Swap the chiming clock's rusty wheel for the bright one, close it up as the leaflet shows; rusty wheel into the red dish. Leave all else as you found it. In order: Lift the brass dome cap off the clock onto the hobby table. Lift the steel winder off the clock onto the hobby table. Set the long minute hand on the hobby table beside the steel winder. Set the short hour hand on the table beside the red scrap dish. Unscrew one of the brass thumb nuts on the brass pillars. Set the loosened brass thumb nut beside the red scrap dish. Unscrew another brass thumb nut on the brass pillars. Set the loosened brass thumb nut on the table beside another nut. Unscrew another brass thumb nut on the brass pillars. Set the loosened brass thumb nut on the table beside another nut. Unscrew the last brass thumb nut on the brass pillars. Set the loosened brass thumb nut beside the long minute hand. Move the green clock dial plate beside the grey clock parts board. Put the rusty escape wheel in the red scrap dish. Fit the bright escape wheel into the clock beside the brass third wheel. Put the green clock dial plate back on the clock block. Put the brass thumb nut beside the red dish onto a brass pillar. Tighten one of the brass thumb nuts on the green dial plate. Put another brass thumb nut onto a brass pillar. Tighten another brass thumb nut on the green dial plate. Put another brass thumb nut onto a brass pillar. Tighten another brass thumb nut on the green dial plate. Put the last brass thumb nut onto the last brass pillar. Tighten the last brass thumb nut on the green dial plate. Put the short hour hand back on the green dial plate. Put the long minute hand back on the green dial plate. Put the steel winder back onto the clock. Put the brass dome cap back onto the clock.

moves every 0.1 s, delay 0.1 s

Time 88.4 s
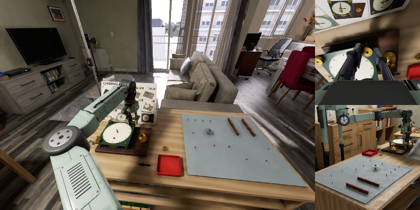C533 R460627394500600500591500458033e430577309

R500501500500558500500
R500500500500558500500e500500500
R500500500500556500500
R500500500500557500500e500498499
R500501500500557500500
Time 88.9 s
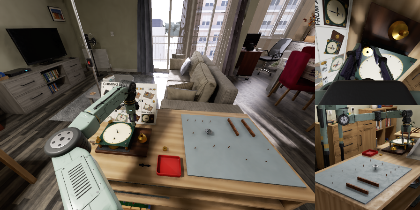C533 R460628394500600500510500400033e430578309

R499500500500553500500
R500499500500535500500
R500500500500514500500
hold
hold
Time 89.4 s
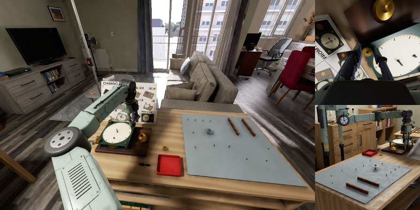C533 R460627394500600499450499413033e431578309

R500500500501499500485
R500500500501495500500e498497498
R500500500501477500500
R500500500500456500500e500497500
R501501500500445500500
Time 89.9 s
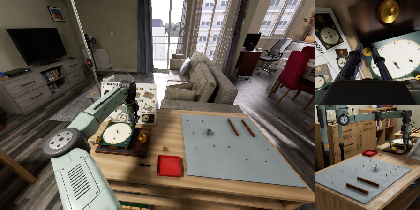C533 R460628394500600501471501404025e430579309

R500501500500443500500e500500500
R501500500500443500500
R501500500500443500490e501498501
R501500500500443499500
R501500500500443499500e500499500
